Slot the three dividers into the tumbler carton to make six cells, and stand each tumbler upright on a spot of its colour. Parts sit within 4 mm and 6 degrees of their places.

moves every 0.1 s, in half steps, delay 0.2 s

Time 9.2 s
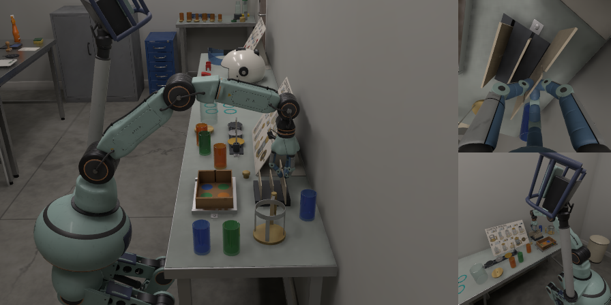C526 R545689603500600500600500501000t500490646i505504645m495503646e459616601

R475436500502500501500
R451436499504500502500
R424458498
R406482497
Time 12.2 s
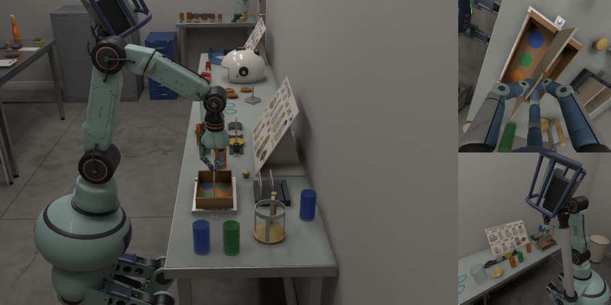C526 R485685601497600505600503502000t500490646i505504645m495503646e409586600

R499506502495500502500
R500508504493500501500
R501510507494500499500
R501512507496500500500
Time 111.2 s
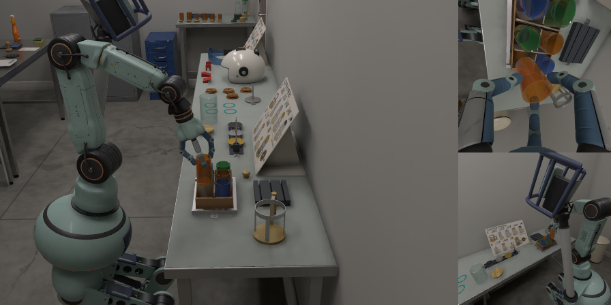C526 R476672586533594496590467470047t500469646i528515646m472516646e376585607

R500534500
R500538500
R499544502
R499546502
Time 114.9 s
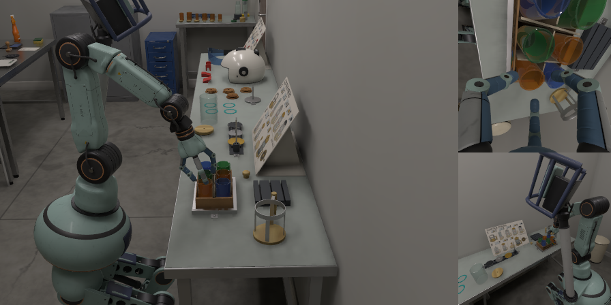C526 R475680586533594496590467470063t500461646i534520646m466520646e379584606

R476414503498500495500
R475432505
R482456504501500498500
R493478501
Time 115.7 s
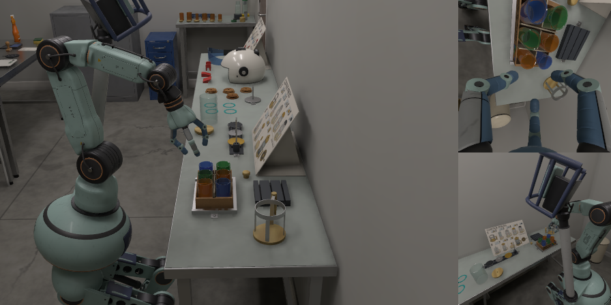C526 R470659587537593496588464470063t500461646i534520646m466520646e364587610

hold
hold
hold
hold
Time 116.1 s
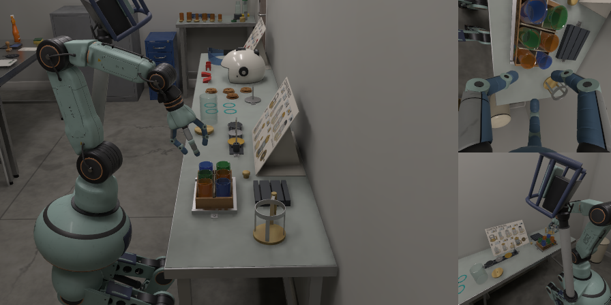C526 R470659587537593496588464470063t500461646i534520646m466520646e364587610

hold
hold
hold
hold
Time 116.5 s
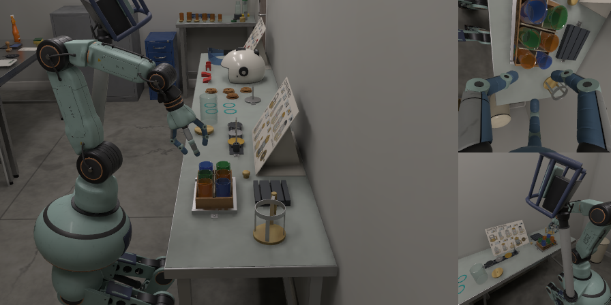C526 R470659587537593496588464470063t500461646i534520646m466520646e364587610

done
